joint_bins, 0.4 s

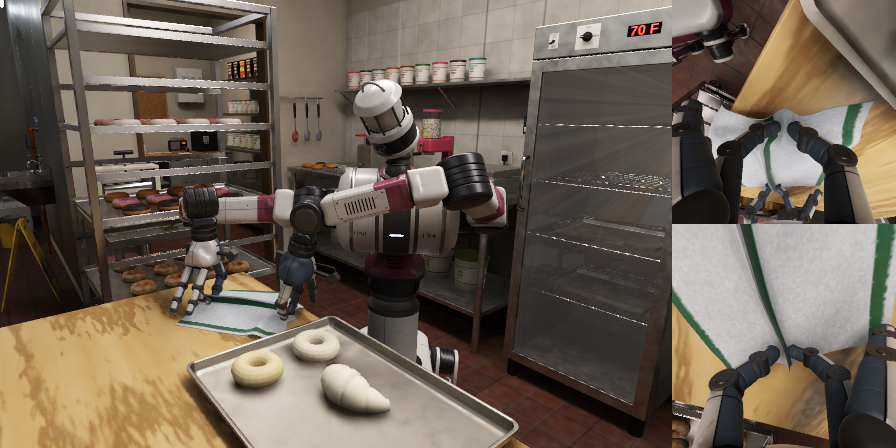R joints 141 101 74 131 -83 -104 49, 383 -442 917, 1 4 -100, 95 -30 0, 7, tips 0 -14 143, 23 97 134, 0 11 145, -23 97 134. L joints 133 -15 76 84 118 60 78, 439 -239 917, -4 -24 -97, 97 -23 1, 6, tips 0 13 144, 23 -92 138, 0 -11 145, -23 -92 138. Torso joints 113. Camera 1336 -10 1350, -96 -13 -24, -13 99 0

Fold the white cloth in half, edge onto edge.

128 128 128 128 128 128 128 37 128 127 128 128 129 127 128 130 129 128 130 126 128 128 128 128 128 128 128 38 128 130 129 128 125 126 128 126 129 128 125 126 128
